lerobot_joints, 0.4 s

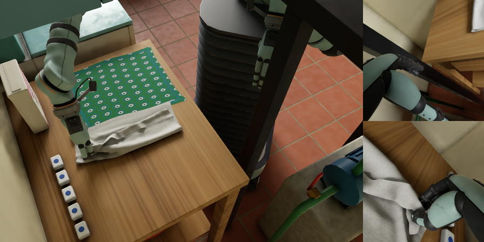R joints 39 53 -41 68 99 -50 -22, 561 -336 21, 0 0 -100, 79 62 0, 11, tips 14 30 103, 17 51 104, 4 54 104. L joints 8 5 -53 143 87 153 154, 276 51 144, 0 0 -100, -100 0 0, 81, tips 13 10 103, 18 -89 104, 3 -89 105. Torso joints 258. Camera 904 21 783, -54 -16 -83, -28 96 0
{"right_j1.pos": 39.2, "right_j2.pos": 53.4, "right_j3.pos": -41.1, "right_j4.pos": 68.3, "right_j5.pos": 98.7, "right_j6.pos": -49.7, "right_j7.pos": -21.8, "right_grip.pos": 13, "right_thumb_x.pos": 13.6, "right_thumb_y.pos": 29.7, "right_thumb_z.pos": 102.6, "right_index_x.pos": 17.2, "right_index_y.pos": 51.5, "right_index_z.pos": 104.2, "right_middle_x.pos": 3.6, "right_middle_y.pos": 54.3, "right_middle_z.pos": 104.3, "left_j1.pos": 8.1, "left_j2.pos": 5.1, "left_j3.pos": -52.7, "left_j4.pos": 142.8, "left_j5.pos": 87.5, "left_j6.pos": 152.6, "left_j7.pos": 154.1, "left_grip.pos": 100, "left_thumb_x.pos": 12.7, "left_thumb_y.pos": 10.3, "left_thumb_z.pos": 103.3, "left_index_x.pos": 17.8, "left_index_y.pos": -89.0, "left_index_z.pos": 104.3, "left_middle_x.pos": 3.4, "left_middle_y.pos": -89.5, "left_middle_z.pos": 105.3, "t1.pos": 258.4}

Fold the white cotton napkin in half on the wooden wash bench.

{"right_j1.pos": 39.2, "right_j2.pos": 53.4, "right_j3.pos": -41.1, "right_j4.pos": 68.3, "right_j5.pos": 98.7, "right_j6.pos": -49.6, "right_j7.pos": -21.8, "right_grip.pos": 1, "right_thumb_x.pos": 13.4, "right_thumb_y.pos": 35.7, "right_thumb_z.pos": 101.3, "right_index_x.pos": 17.8, "right_index_y.pos": 46.4, "right_index_z.pos": 103.4, "right_middle_x.pos": 3.6, "right_middle_y.pos": 51.1, "right_middle_z.pos": 104.1, "left_j1.pos": 8.1, "left_j2.pos": 5.1, "left_j3.pos": -52.7, "left_j4.pos": 142.9, "left_j5.pos": 87.5, "left_j6.pos": 152.6, "left_j7.pos": 154.1, "left_grip.pos": 100, "left_thumb_x.pos": 12.7, "left_thumb_y.pos": 10.3, "left_thumb_z.pos": 103.3, "left_index_x.pos": 17.8, "left_index_y.pos": -89.0, "left_index_z.pos": 104.3, "left_middle_x.pos": 3.4, "left_middle_y.pos": -89.5, "left_middle_z.pos": 105.3, "t1.pos": 258.4}
